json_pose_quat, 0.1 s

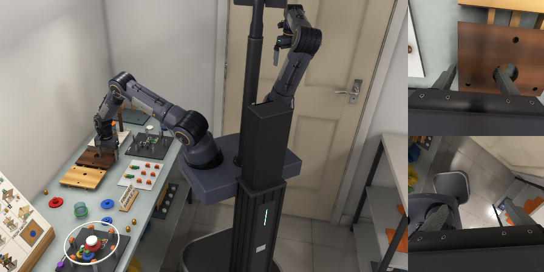R 242 -368 509, 0 0 -100, 0 -100 0, 110. L 503 463 28, 0 0 -100, 62 79 0, 76. Base. Camera -1039 692 1165, 74 -37 -56, -44 -90 2
{"right": {"position": [0.242, -0.368, 0.509], "rotation": [0.000, -1.000, 0.000, 0.001], "gripper": 0.110}, "left": {"position": [0.503, 0.463, 0.028], "rotation": [0.000, 0.326, 0.946, 0.001], "gripper": 0.076}, "base": [0.000, 0.000, 0.000]}

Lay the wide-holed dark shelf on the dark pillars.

{"right": {"position": [0.241, -0.368, 0.509], "rotation": [0.000, -1.000, 0.000, 0.000]}, "left": {"position": [0.503, 0.463, 0.024], "rotation": [0.001, 0.325, 0.946, 0.001]}}
